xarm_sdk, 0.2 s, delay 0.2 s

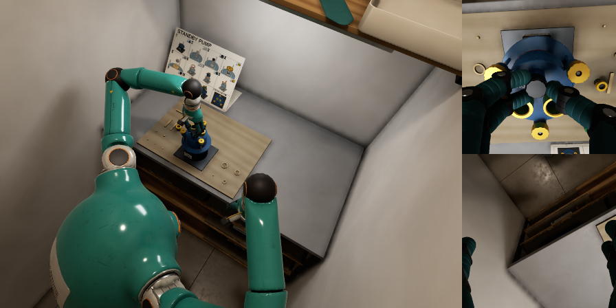R 325 -180 359, 0 0 -100, 0 100 0, 126, tips 0 -75 146, 12 74 147, -12 74 147. L 395 318 201, 0 -1 -100, -41 91 -1, 13, tips 0 15 145, 12 -16 146, -12 -15 146. Base. Camera 72 -377 1145, 36 45 -82, 87 -49 11
right.set_servo_cartesian([324.7, -180.4, 358.5, 180.0, 0.0, -180.0])
right.set_gripper_position(850)
right.move_thumb(0.0, -74.9, 145.6)
right.move_index(11.5, 73.6, 146.7)
right.move_middle(-11.5, 73.6, 146.7)
left.set_servo_cartesian([394.8, 318.1, 201.3, -179.7, 0.0, -156.0])
left.set_gripper_position(89)
left.move_thumb(0.0, 14.9, 145.3)
left.move_index(11.5, -16.0, 146.1)
left.move_middle(-11.5, -14.9, 146.3)
base.move(0.0, 0.0, 0.0)

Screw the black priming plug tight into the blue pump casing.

right.set_servo_cartesian([325.1, -180.3, 358.4, 180.0, 0.0, -180.0])
left.set_servo_cartesian([395.9, 317.2, 200.3, -179.7, 0.0, -181.0])
left.set_gripper_position(2)
left.move_thumb(0.0, 2.0, 140.3)
left.move_index(11.5, -7.1, 143.2)
left.move_middle(-11.5, -4.4, 142.6)
